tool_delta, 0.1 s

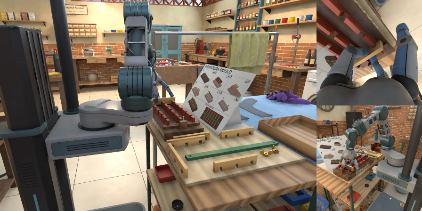R -16 307 1049, 18 98 5, -28 0 96, 5, tips 0 -12 156, 98 0 156, 0 12 157, -97 0 156. Base. Camera 1187, 0 31 95, 100 1 0

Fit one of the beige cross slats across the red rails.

R501500503500500500495t500514492i500500500m500479486r500500500 B500500500
